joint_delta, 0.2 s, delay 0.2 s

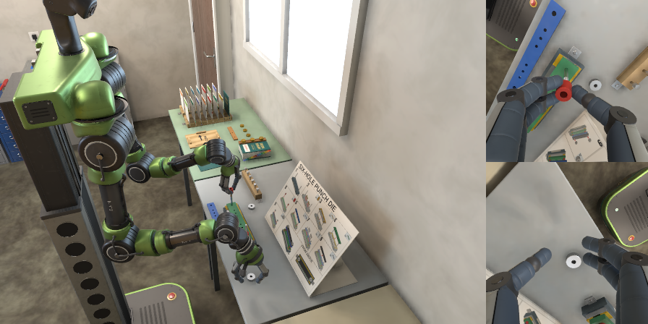R joints 19 -12 119 -9 -67 -167, 422 -357 891, 0 0 -100, -85 52 0, 38, tips 0 -28 145, 12 27 146, -12 27 146. L joints -31 6 111 -34 -94 -129, 483 49 955, -1 0 -100, 87 49 -1, 10, tips 0 13 145, 12 -14 147, -12 -15 147. Torso joints 688. Base. Camera 167 -1119 1935, 25 78 -57, 95 -32 -2

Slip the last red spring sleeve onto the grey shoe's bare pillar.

R500500500500500500501t500500500i500500500m500500500 L511504478517503497490t500491497i500506498m500509497 B500500500
